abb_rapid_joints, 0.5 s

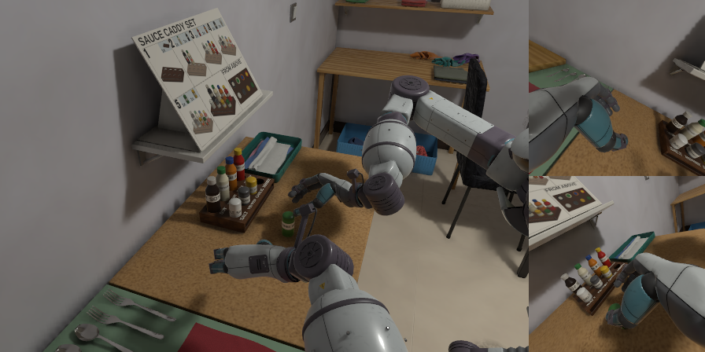R joints 141 40 -107 136 -148 102 0, 719 -89 105, 77 35 -54, 41 -91 0, 56, tips 21 19 153, 30 96 154, 5 96 154. L joints 119 68 -75 128 43 -60 125, 769 197 145, 46 -64 -61, -81 -58 1, 56, tips 22 -20 153, 30 -96 154, 6 -96 155. Torso joints 259. Base. Camera 487 792 768, 30 -79 -53, -94 -35 0
T_ROB_R: MoveAbsJ [140.8,40.5,-107.2,135.6,-148.0,102.5,0.5], vmax, fine, tool0;
T_ROB_R: g_MoveTo 56.3;
T_ROB_R: Set_thumb [21.1,19.5,153.2];
T_ROB_R: Set_index [30.1,96.3,154.3];
T_ROB_R: Set_middle [5.3,96.1,154.0];
T_ROB_L: MoveAbsJ [119.1,67.9,-75.2,127.8,43.1,-59.8,124.8], vmax, fine, tool0;
T_ROB_L: g_MoveTo 55.6;
T_ROB_L: Set_thumb [21.6,-19.8,153.3];
T_ROB_L: Set_index [29.6,-95.7,154.5];
T_ROB_L: Set_middle [5.8,-96.0,154.7];
Set_torso [259.2];
Set_base [0.0,0.0,0.0];

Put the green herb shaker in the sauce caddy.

T_ROB_R: MoveAbsJ [142.6,37.6,-111.3,135.2,-147.5,102.1,4.5], vmax, fine, tool0;
T_ROB_R: Set_thumb [21.1,19.2,153.2];
T_ROB_R: Set_middle [5.3,95.4,154.0];
T_ROB_L: MoveAbsJ [119.0,68.0,-75.2,127.8,43.0,-59.7,124.8], vmax, fine, tool0;
T_ROB_L: g_MoveTo 55.5;
T_ROB_L: Set_thumb [21.7,-19.9,153.3];
T_ROB_L: Set_index [29.5,-95.8,154.5];
T_ROB_L: Set_middle [5.8,-95.8,154.2];
Set_base [0.0,-0.1,0.0];
